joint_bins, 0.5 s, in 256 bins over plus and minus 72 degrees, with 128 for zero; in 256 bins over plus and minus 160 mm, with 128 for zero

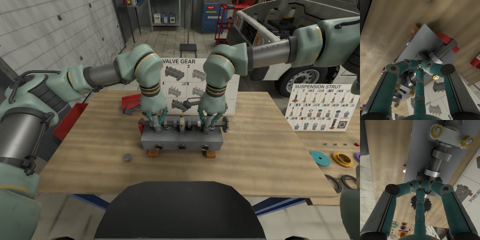R joints 114 27 -116 110 -98 83 -112, 453 -109 1016, 0 0 -100, 96 -28 0, 8, tips 0 -12 147, 10 6 146, -11 6 146. L joints 88 27 -79 109 -133 124 107, 457 90 1016, 0 0 -100, 35 94 0, 8, tips 0 12 146, 11 -6 146, -10 -7 146. Torso joints 389. Base. Head 0 48. Camera 106 0 1422, 67 0 -75, 0 -100 0

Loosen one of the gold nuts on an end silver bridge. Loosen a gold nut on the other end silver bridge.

129 128 127 128 130 127 75 0 128 128 128 128 128 128 128 128 128 123 126 136 127 117 140 172 0 128 128 128 128 128 128 127 128 129 126 128 128 128 128 128
